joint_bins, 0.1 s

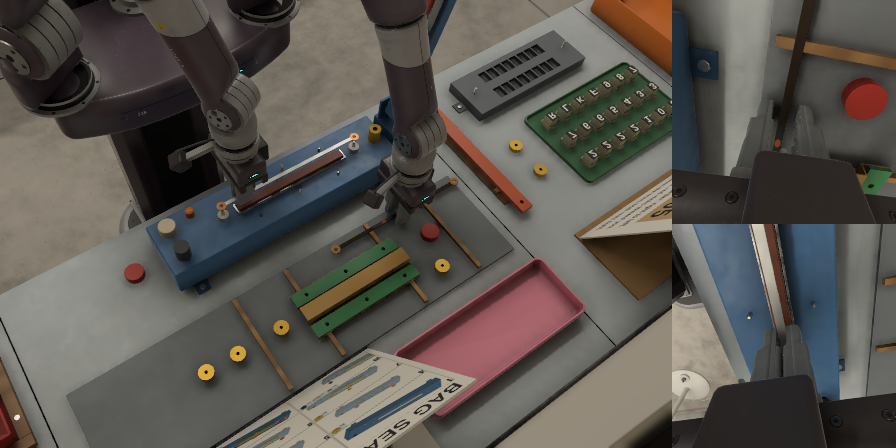R joints -33 13 33 109 -1 25 -57, 326 -16 99, -1 -1 -100, 100 1 -1, 6. L joints 5 37 30 87 1 26 85, 460 220 20, -1 -1 -100, 100 0 -1, 20. Torso joints 680. Base. Camera 868 -244 973, -40 32 -86, 56 83 5

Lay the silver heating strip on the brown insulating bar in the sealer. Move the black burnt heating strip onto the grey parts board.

128 129 128 128 128 127 128 20 128 128 128 128 128 128 128 55 128 128 128 128
